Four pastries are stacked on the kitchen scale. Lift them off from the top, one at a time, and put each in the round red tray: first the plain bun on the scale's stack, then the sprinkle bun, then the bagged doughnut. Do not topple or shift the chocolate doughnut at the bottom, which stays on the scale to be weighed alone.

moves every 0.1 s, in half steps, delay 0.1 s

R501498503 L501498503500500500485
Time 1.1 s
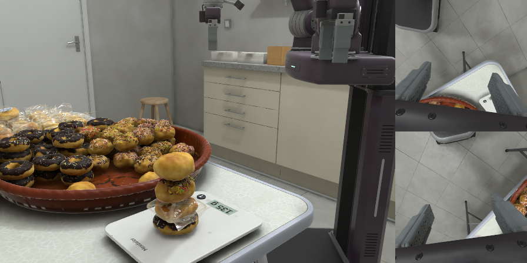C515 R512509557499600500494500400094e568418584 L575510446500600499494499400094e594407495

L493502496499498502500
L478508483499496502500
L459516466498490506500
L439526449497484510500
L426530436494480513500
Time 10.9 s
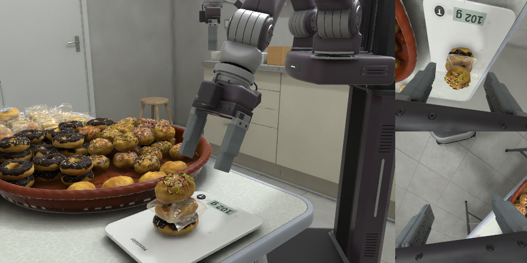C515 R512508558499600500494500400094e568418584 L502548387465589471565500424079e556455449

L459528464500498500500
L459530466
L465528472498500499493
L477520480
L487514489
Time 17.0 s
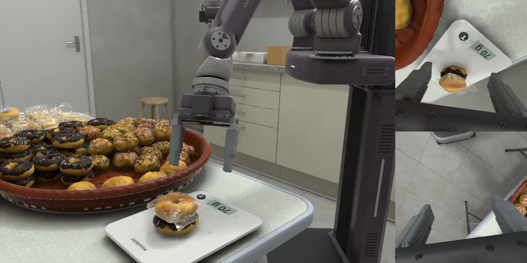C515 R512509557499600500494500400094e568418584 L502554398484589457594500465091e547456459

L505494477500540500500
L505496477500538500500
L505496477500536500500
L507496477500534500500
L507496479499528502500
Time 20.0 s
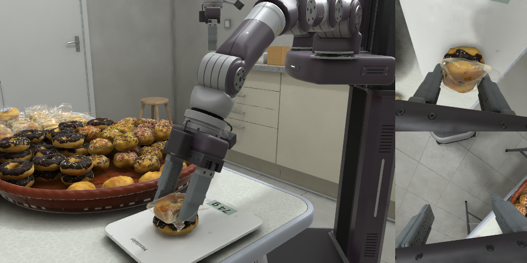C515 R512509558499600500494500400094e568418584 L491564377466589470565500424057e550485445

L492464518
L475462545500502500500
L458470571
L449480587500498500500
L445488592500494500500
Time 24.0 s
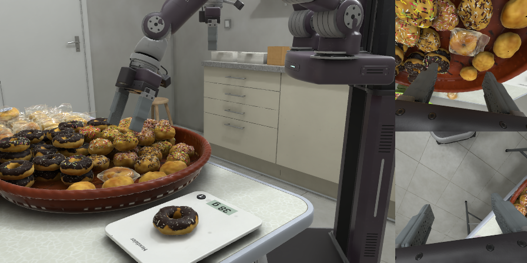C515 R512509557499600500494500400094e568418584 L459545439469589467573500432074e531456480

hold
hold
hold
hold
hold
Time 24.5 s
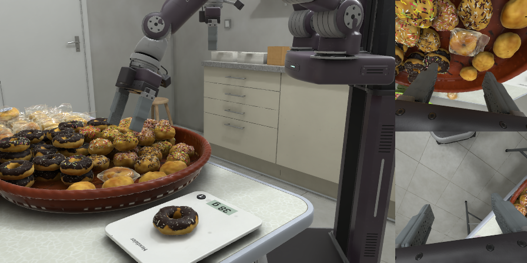C515 R512509558499600500494500400094e568418584 L459545439469589467573500432074e531456480

done
